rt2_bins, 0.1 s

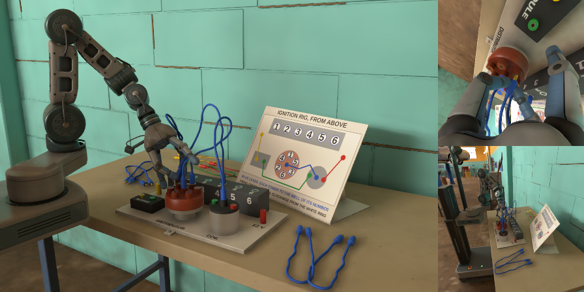R 395 -191 119, 5 -59 -81, 100 -3 8, 10, tips 0 -14 156, 97 0 156, 0 14 156, -97 0 155. Base. Camera -398 -1076 529, 71 65 -27, 67 -74 -2

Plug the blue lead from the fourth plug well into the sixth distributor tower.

0 128 128 128 128 128 128 255 128 128 128 128 128 128 128 128 128 128 128 128 128 128 128
